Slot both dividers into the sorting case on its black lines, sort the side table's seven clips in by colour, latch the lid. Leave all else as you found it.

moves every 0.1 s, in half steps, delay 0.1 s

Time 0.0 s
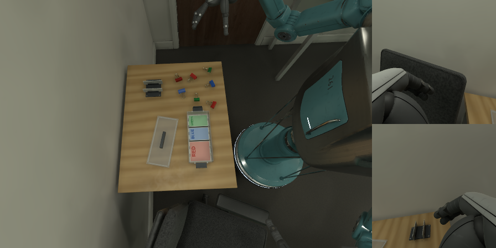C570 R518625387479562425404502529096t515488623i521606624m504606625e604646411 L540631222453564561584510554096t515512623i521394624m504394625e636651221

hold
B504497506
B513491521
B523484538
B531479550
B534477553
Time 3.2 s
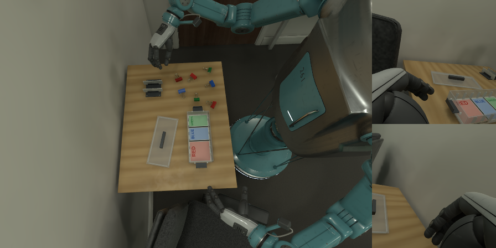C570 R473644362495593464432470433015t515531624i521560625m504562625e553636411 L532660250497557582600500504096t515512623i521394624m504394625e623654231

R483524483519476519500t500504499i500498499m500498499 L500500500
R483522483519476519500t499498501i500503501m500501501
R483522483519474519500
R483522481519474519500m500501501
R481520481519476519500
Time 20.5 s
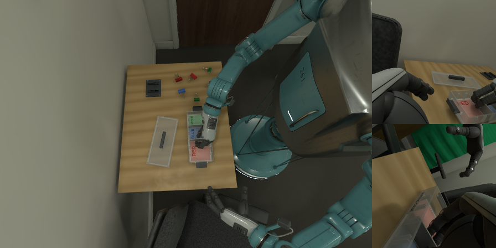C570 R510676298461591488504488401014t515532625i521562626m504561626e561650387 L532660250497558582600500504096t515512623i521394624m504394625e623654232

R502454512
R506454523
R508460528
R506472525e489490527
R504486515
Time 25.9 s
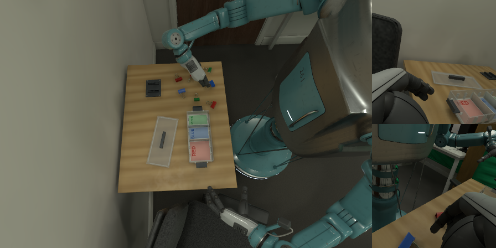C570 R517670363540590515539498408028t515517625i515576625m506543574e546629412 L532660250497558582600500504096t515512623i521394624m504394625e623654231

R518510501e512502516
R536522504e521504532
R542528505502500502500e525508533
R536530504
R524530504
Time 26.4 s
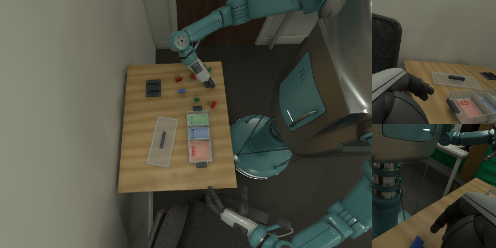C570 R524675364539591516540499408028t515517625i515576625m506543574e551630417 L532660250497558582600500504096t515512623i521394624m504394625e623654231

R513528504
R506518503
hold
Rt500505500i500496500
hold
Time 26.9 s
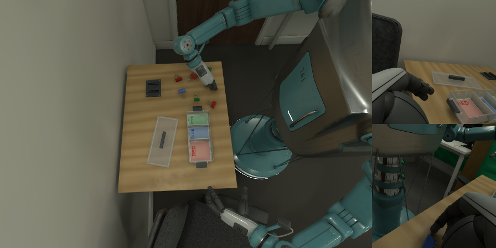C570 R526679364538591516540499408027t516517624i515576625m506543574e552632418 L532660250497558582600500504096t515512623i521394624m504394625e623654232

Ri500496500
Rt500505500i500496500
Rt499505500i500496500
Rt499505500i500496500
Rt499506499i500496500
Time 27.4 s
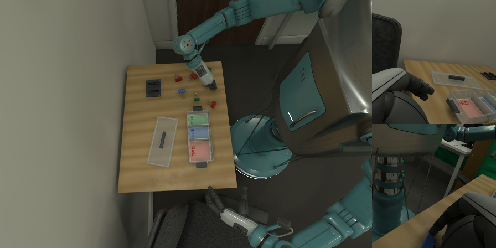C570 R526679365538591516540500408021t516520625i516569625m506543574e552632418 L532660250497558582600500504096t515512623i521394624m504394625e623654232

Rt499506499i500496500
Rt499506499i500496500
R502504498t499505500i500498500
Rt499504499i500497499m500500499
Rt499506499i500496499m500500497
hold
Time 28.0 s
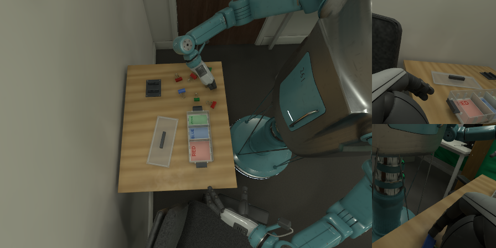C570 R526679365538591516539500408018t516522625i516566625m506543574e552632418 L532660250497558582600500504096t515512623i521394624m504394625e623654232

Rt499507499i500496499m500500497
Rm500500497
Rm500500497
Rm500500497
R500494498498502498500
R498478498498506498500
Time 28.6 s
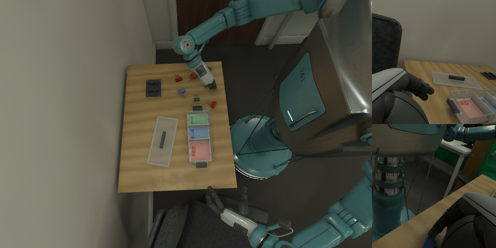C570 R526679364539591516539499408017t516523624i515566625m506544568e552632418 L532660250497558582600500504096t515512623i521394624m504394625e623654231

R488462496499514496500m500500499
R475454492497524493500t500504499i501497499
R470452487495532491500
R470456483497536491500m500500501
R476464476497536491500
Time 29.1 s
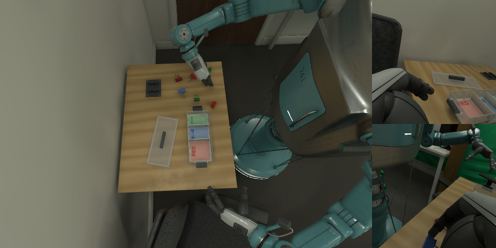C570 R521667361547588504517496402017t515523624i516567625m506544567e551629419 L532660250497558582600500504096t515512623i521394624m504394625e623654231

R479472466497534491500
R483482457497534491500
R487492447497536491500
R489498441495536491500
R492500438495534491500
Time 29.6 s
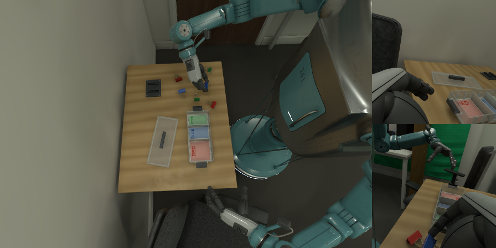C570 R517663348552584486484493402017t515523624i516567625m506544568e552631418 L532660250497558582600500504096t515512623i521394624m504394625e623654231

R494502436497534491500e508514491
R494500436497536491500e507514493
R494500436497536491500
R494502438497536491500
R492502438495536493500
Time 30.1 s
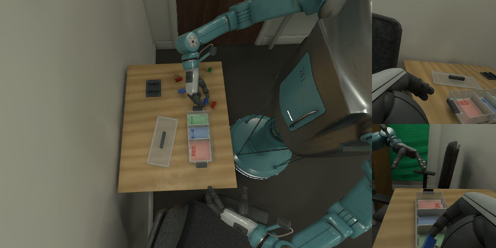C570 R515663331551579467453494412017t515523624i516567625m506544568e554636415 L532660250497558582600500504096t515512623i521394624m504394625e623654231

R494500436495534493500t501504500i500496500
R494500436497534491500
R494502436497536491500
R496504440497536491500
R495506446497534491500
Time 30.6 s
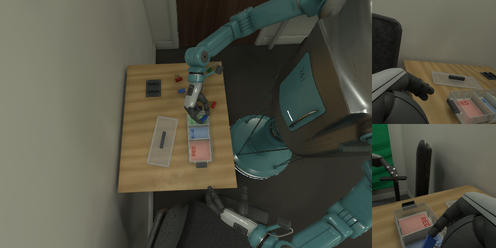C570 R513663313543575449427496432017t516523625i515567626m506544568e555641409 L532660250497558582600500504096t515512623i521394624m504394625e623654231

R493510454497534491500
R494512463497532491500
R496508475497524493500
R498504489498512498500
hold
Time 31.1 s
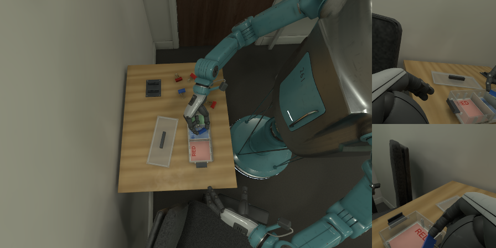C570 R511665304535571439413500451017t516523625i515567626m506544568e558645403 L532660250497558582600500504096t515512623i521394624m504394625e623654231

hold
R502520500
R504540501t500503499i500497499
R502546500t500501500i500499500
R500540500t500499500i500501500
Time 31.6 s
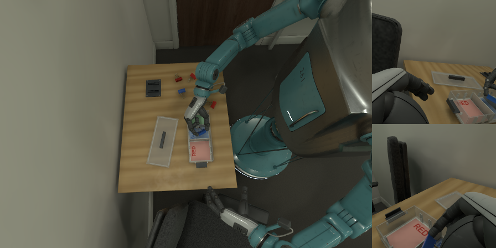C570 R511672304535571439413500451017t516523624i515567626m506544568e560647403 L532660250497558582600500504096t515512623i521394624m504394625e623654231

R500526500t500499500i500501500
Rt500498500i500502500
Rt500497500i500503500
Rt500496500i500505500
Rt500498500m500500502
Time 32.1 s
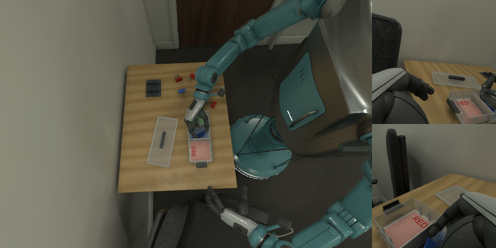C570 R511675304535571439413500451022t516520625i515571626m506544568e561648402 L532660250497558582600500504096t515512623i521394624m504394625e623654231

Rm500500504
R500496500m500500503
R500478500500498502500
R500460502501494504500t500498500i500502500m500500501
R501456506507486509500t500498500i500503500m500500502
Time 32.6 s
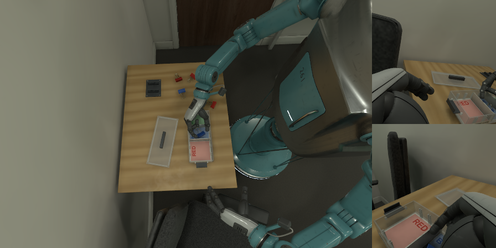C570 R511671305535572440414499449025t516519625i515574626m506543571e560646403 L532660250497558582600500504096t515512623i521394624m504394625e623654231

R504462513512478514500m500500502
R507472530515474517500m500500502
R510484548515474517500
R514492561513474516500
R515496565513474516500
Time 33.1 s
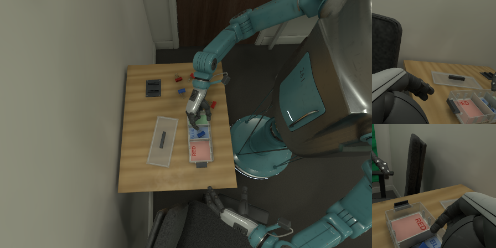C570 R514665315535584457428495431028t515517625i515577626m506543574e555639411 L532660250497557582600500504096t515512623i521394624m504394625e623654231

R514496565513474518500e500468551
R515498565515474519500
R515502565515474517500
R514508561513474516500
R512514553513474516500
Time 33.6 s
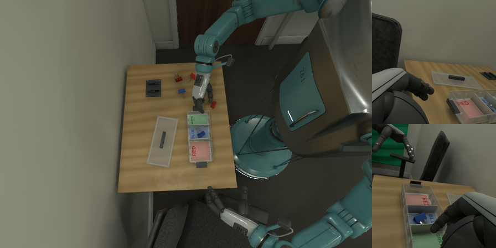C570 R517665333527593476447494415028t515517625i515577626m506543574e557632423 L532660250497557582600500504096t515512623i521394624m504394625e623654232

R513520545513474516500
R510524538514476514500
R507524532512480512500
R503516517507488507500
R501506506
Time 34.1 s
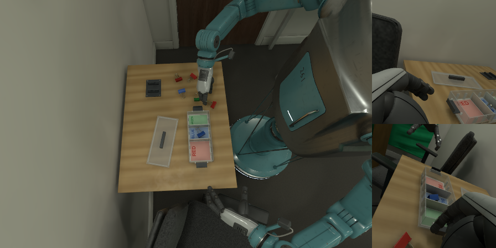C570 R519671343519598491465498406028t515517625i515577626m506543574e559630428 L532660250497558582600500504096t515512623i521394624m504394625e623654232

hold
hold
R516508490
R530518481
R532526477
R527530482
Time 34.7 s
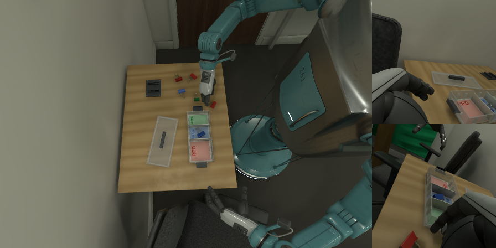C570 R523673340519598491465498406028t515517625i515577626m506543574e560632427 L532660250497558582600500504096t515512623i521394624m504394625e623654232

R520530487500498500500
R513526494
R507516497
hold
hold
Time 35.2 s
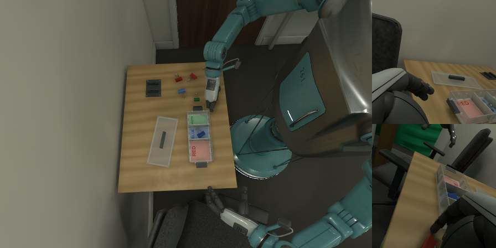C570 R527679338519598491466498406028t515517624i515577626m506543574e562635426 L532660250497558582600500504096t515512623i521394624m504394625e623654232

Rt500503500i500496500
Rt500506500i500494500
Ri500494500
Ri500494500
Rt500506500i500494500
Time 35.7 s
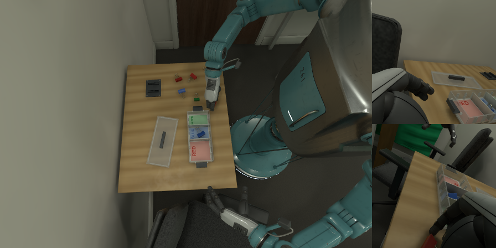C570 R527679338519598492466499406022t515519625i515570626m506543574e562635426 L532660250497558582600500504096t515512623i521394624m504394625e623654232

Ri500494500
Rt500506500i500494500
Rt500507500i500493500
Rt500505499i500496499
Rt500508498i501494498m500500497
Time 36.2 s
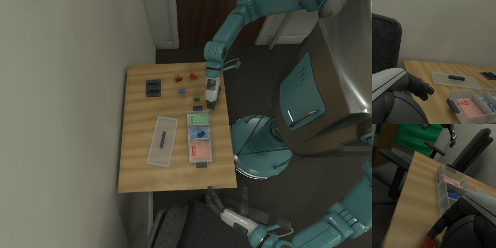C570 R527679338519598492466499406018t515521625i515564626m506543574e562634426 L532660250497558582600500504096t515512623i521394624m504394625e623654232

hold
Rt500511498i501492498m500500497
Rm500500497
hold
Ri501493499m500500497
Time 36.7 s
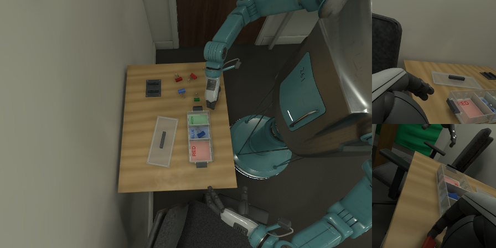C570 R527679338519598492466499406017t515521625i515563626m507544569e562635426 L532660250497558582600500504096t515512623i521394624m504394625e623654232

R500500500
R496486497500502500500
R491466494
R474446484500504500500t501508499i501493498m500500499
R461438469498506498500
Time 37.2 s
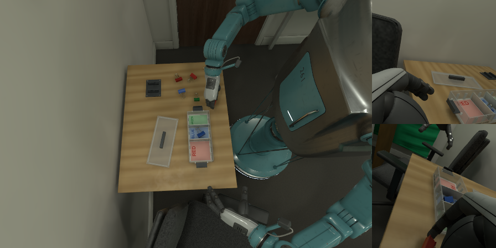C570 R525673336519598491464499407017t515522625i515564626m507544567e559633425 L532660250497558582600500504096t515512623i521394624m504394625e623654231

R459448444499508496500m500500501
R469464420501510496500m500500501
R482482404500510498500
R490494399498508500500
R493500397498508498500
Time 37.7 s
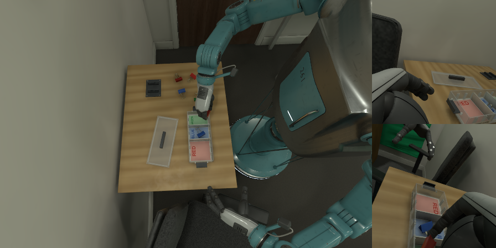C570 R518664315521597489457499410017t515522625i515564626m507544568e547633406 L532660250497558582600500504096t515512623i521394624m504394625e623654231

R493502397500508498500
R493504397500508500500
R492504403498508500500i501492498
R493508422498508500500t501509499
R491514444500506500500i501491498m500500499
